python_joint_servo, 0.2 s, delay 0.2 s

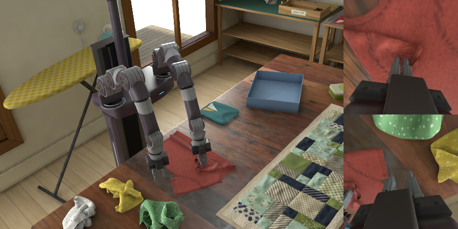R joints 11 55 3 103 1 18 18, 457 -267 83, 0 0 -100, -50 -86 -1, 33. L joints -26 59 32 57 -8 25 -3, 516 -22 23, 15 0 -99, -60 -80 -8, 10. Torso joints 784. Base. Camera 1377 -995 1214, -61 56 -56, 72 69 -9
right.servo_j([0.196, 0.955, 0.059, 1.803, 0.012, 0.319, 0.319])
right.gripper.move(0.033)
left.servo_j([-0.460, 1.023, 0.555, 0.993, -0.145, 0.438, -0.060])
left.gripper.move(0.010)
torso.move(0.784)
base.move(0.000, 0.000, 0.000)

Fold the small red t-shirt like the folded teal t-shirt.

right.servo_j([0.188, 0.992, 0.051, 1.754, 0.004, 0.329, 0.360])
left.servo_j([-0.529, 1.003, 0.572, 1.011, -0.161, 0.433, 0.028])
